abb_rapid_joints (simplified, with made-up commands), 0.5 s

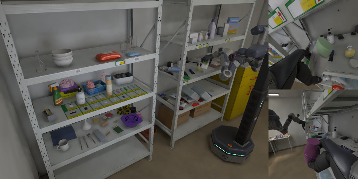R joints 65 40 -54 98 113 -100 -15, 352 -152 162, -49 63 -61, 55 76 34, 29, tips 15 25 124, 24 68 125, 6 68 125, -10 43 56, -22 42 51. L joints 93 71 -57 132 61 -91 59, 397 344 214, 28 -14 -95, -84 -51 -17, 63, tips 15 -8 125, 24 -86 125, 6 -86 125, -10 -42 56, -22 -42 51. Torso joints 748. Base. Camera -862 2176 942, 74 -48 -47, -55 -84 0
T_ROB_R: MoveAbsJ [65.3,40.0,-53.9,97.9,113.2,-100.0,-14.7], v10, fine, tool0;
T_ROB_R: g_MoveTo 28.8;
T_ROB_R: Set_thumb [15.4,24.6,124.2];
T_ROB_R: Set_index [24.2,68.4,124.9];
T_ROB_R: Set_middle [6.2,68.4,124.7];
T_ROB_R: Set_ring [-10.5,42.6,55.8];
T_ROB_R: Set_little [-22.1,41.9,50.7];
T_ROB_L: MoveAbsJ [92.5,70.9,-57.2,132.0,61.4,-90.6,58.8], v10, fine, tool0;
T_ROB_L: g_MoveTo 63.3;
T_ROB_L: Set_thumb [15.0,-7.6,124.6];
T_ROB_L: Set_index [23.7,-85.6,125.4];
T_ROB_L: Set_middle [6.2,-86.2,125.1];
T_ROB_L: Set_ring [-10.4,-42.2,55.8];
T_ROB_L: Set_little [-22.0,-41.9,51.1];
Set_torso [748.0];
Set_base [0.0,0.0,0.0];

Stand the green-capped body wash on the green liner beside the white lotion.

T_ROB_R: MoveAbsJ [65.3,40.0,-53.9,98.1,113.2,-99.9,-14.6], v200, fine, tool0;
T_ROB_R: g_MoveTo 14.0;
T_ROB_R: Set_thumb [18.8,49.2,116.9];
T_ROB_R: Set_index [22.6,56.4,122.0];
T_ROB_R: Set_middle [6.2,57.3,120.8];
T_ROB_R: Set_ring [-10.7,42.8,55.7];
T_ROB_R: Set_little [-21.4,41.1,51.1];
T_ROB_L: MoveAbsJ [92.7,70.9,-57.0,132.0,61.6,-90.6,58.7], v200, fine, tool0;
T_ROB_L: g_MoveTo 48.4;
T_ROB_L: Set_thumb [17.2,-47.8,115.8];
T_ROB_L: Set_index [22.2,-63.6,122.6];
T_ROB_L: Set_middle [6.0,-66.0,121.0];
T_ROB_L: Set_ring [-10.6,-42.4,55.6];
T_ROB_L: Set_little [-21.6,-41.9,51.0];
Set_base [-4.7,92.1,0.0];
